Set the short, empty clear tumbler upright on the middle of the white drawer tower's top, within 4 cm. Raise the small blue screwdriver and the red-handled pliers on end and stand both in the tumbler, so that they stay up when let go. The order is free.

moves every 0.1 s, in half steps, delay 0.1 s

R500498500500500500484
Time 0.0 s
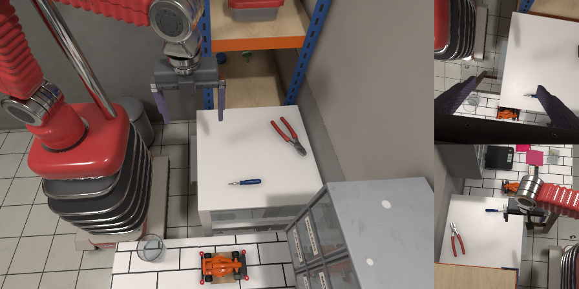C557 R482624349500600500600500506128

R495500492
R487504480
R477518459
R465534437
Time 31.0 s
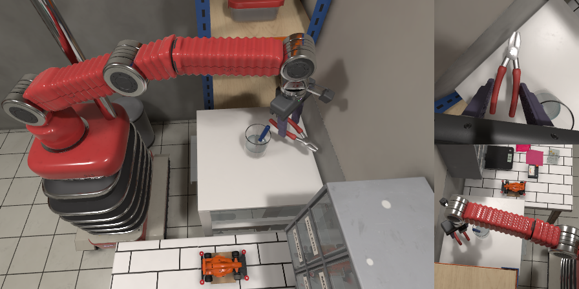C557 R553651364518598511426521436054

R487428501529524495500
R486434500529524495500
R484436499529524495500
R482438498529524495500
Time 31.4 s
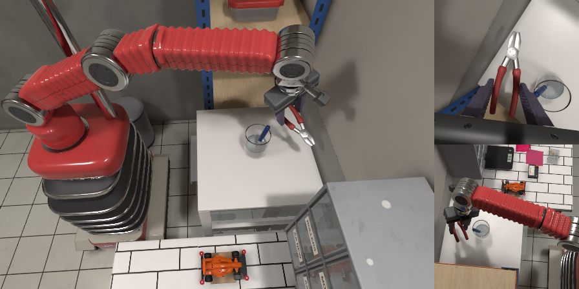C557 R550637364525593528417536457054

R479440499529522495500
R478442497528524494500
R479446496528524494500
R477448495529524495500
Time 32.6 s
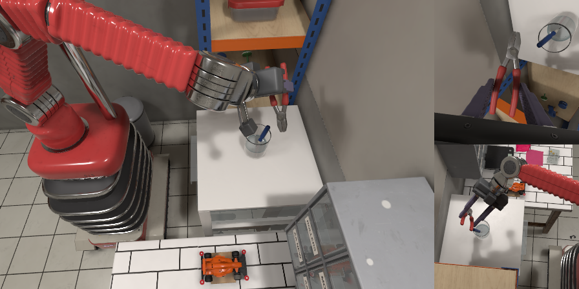C557 R535609361560557556420549535054

R478476490528522497500
R479480491529522495500
R479482491529524495500
R479486491528524494500
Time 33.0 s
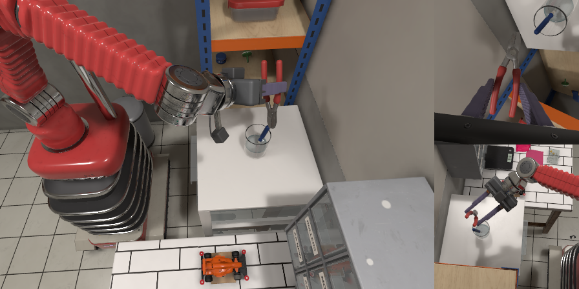C557 R531604359572542556430541559054

R481492492527524496500
R484498492528524497500
R487504491529522495500
R487508491528522494500
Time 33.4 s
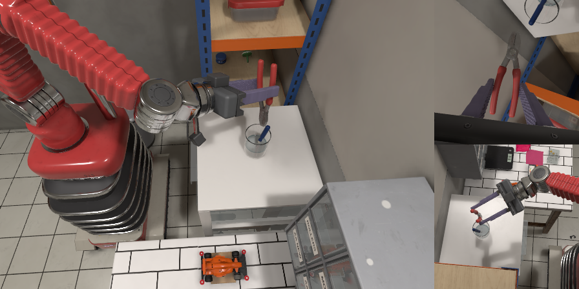C557 R527604358582528549444529578054

R488514492529524495500
R492520495529524495500
R496526495527522496500
R496528495524520496500
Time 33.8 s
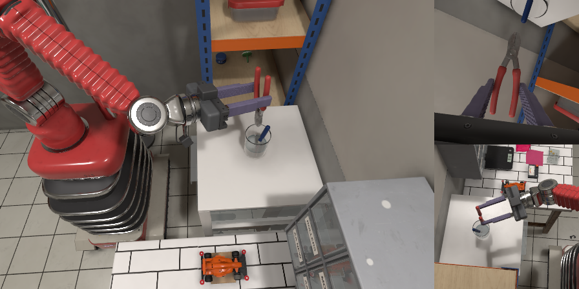C557 R525609356591515538460512591054

R498524496519516496500
R500516500514510497500
R500506500
R500500500500502500500
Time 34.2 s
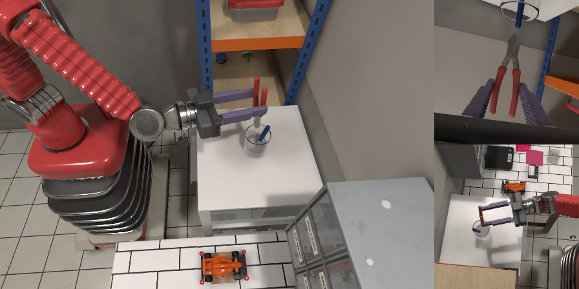C557 R525613356594510532468503595054

hold
hold
R500518500
R498542499
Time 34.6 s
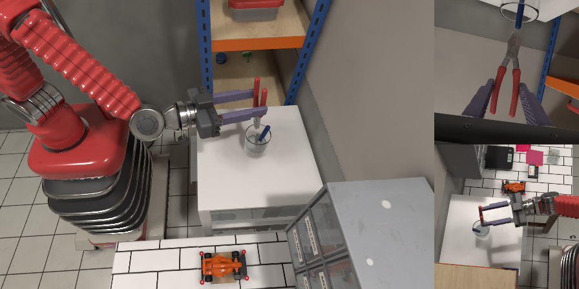C557 R525615355594510531468503595054

R498566499
R500580500
R500578500
R499568502
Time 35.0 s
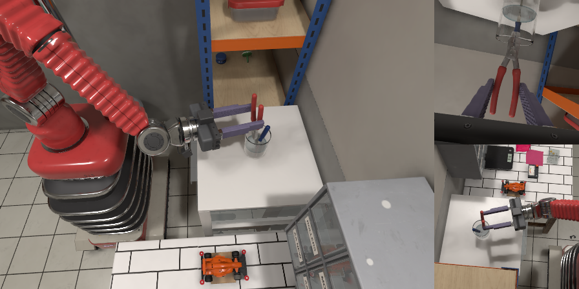C557 R525631355594510531468503595054

R499552502
R500538500
R500526500
R500516500
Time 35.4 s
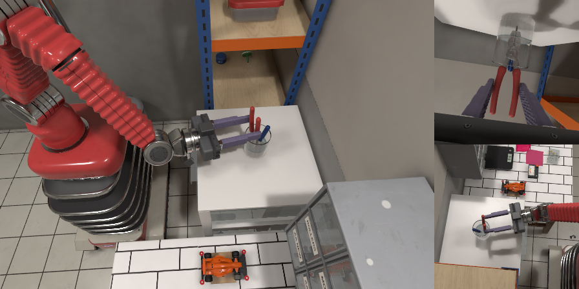C557 R525641355594510531468503595054

R499504502
hold
hold
hold
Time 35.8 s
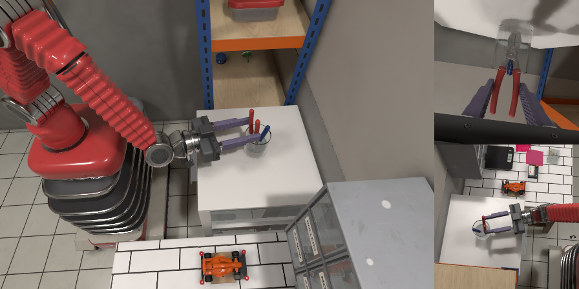C557 R525642355594510531468503595054

R500498500
R500502500
R500506500
R500506500
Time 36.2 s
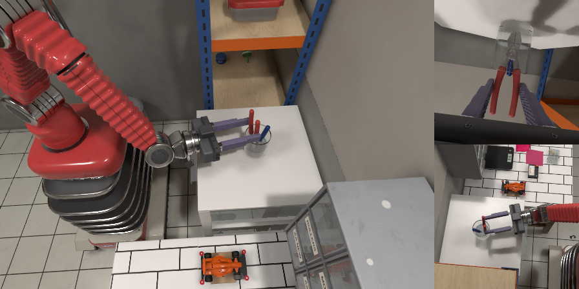C557 R525643355594510531468503595054

R500506500
R500498500
hold
hold
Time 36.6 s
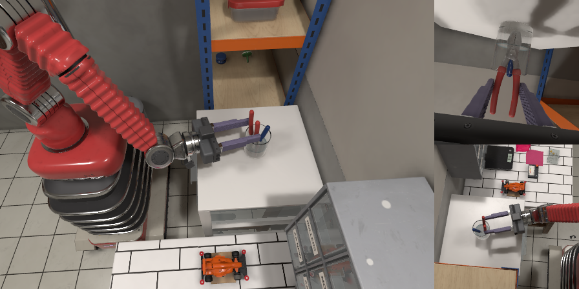C557 R525643355595509531468503595054

hold
hold
hold
R500498500500500500532
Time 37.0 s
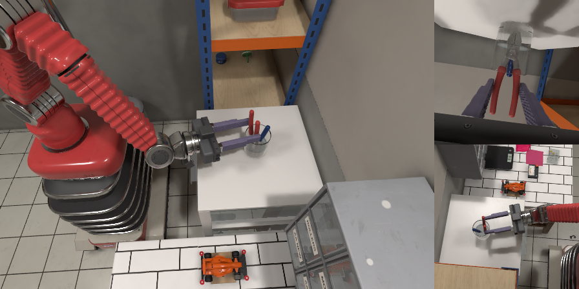C557 R525643355594510531468503595054

hold
hold
hold
hold
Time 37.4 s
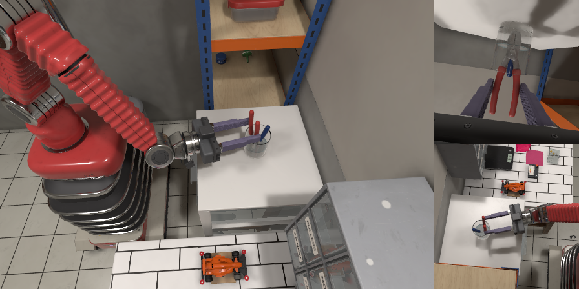C557 R525643355594510531468503595064

hold
hold
hold
hold
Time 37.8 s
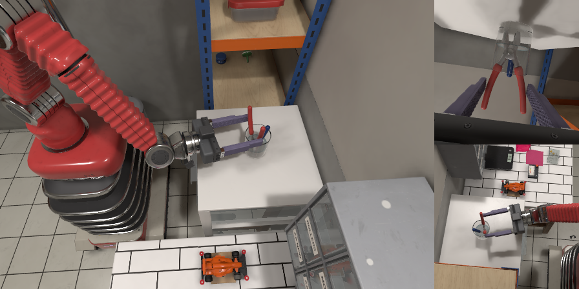C557 R525643355594510531468503595086

hold
R496498499500500500524
R492498497
R484496495
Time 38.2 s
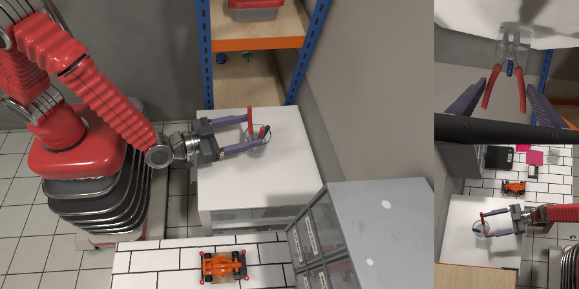C557 R524643355594510531468503595086

R475496491
R458494487
R443490482
R430478476
